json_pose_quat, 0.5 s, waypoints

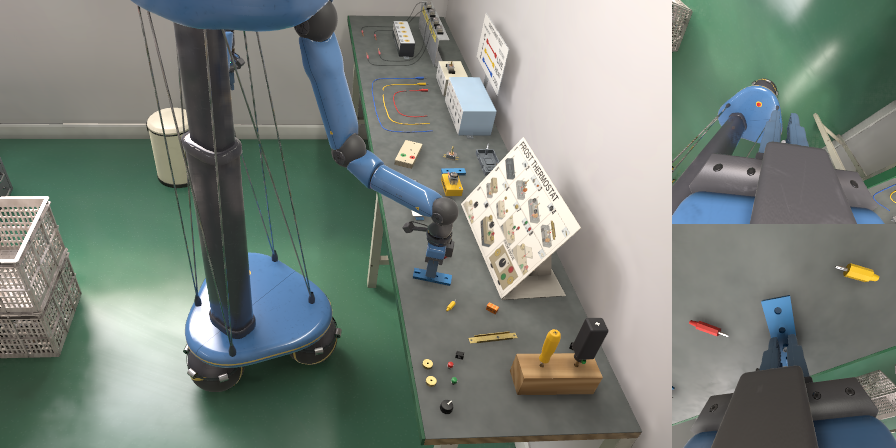R 97 -658 30, 0 1 -100, -90 -43 0, 14. L 309 407 135, 0 0 -100, 96 -27 0, 13. Base. Camera -1024 -1160 1246, 60 46 -66, 63 -77 4
{"right": {"position": [0.097, -0.658, 0.030], "rotation": [0.003, -0.846, 0.534, 0.001], "gripper": 0.014}, "left": {"position": [0.309, 0.407, 0.135], "rotation": [0.000, 0.798, 0.602, 0.000], "gripper": 0.013}, "base": [0.000, 0.000, 0.000]}

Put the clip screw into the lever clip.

{"right": {"position": [0.097, -0.658, 0.040], "rotation": [-0.001, -0.845, 0.535, 0.002], "gripper": 0.000}, "left": {"position": [0.308, 0.407, 0.135], "rotation": [-0.001, 0.797, 0.604, -0.001]}, "base": [0.000, -0.001, 0.000]}
